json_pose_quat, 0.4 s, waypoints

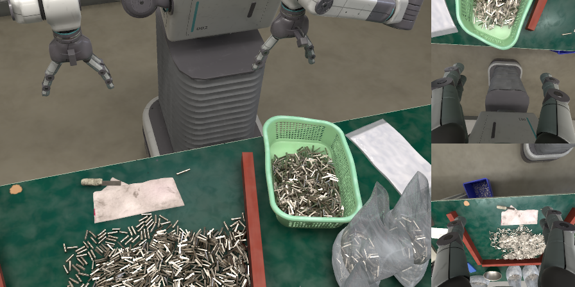R 477 -468 288, 0 0 -100, 0 100 0, 126, tips 0 -75 146, 12 74 147, -12 74 147. L 487 48 272, 0 0 -100, 0 -100 0, 126, tips 0 75 145, 12 -74 147, -12 -74 147. Camera 1475 -463 1215, -61 21 -76, 28 96 5
{"right": {"position": [0.477, -0.468, 0.288], "rotation": [0.000, 0.000, -1.000, -0.002], "gripper": 0.126, "thumb": [0.000, -0.075, 0.146], "index": [0.012, 0.074, 0.147], "middle": [-0.012, 0.074, 0.147]}, "left": {"position": [0.487, 0.048, 0.272], "rotation": [0.001, -1.000, 0.000, 0.002], "gripper": 0.126, "thumb": [0.000, 0.075, 0.145], "index": [0.012, -0.074, 0.147], "middle": [-0.012, -0.074, 0.147]}}

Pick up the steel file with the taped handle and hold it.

{"right": {"position": [0.486, -0.469, 0.270], "rotation": [0.001, 0.061, -0.998, -0.002], "gripper": 0.123, "thumb": [0.000, -0.069, 0.146], "index": [0.012, 0.068, 0.147], "middle": [-0.012, 0.068, 0.147]}, "left": {"rotation": [0.001, -1.000, -0.001, 0.002]}}
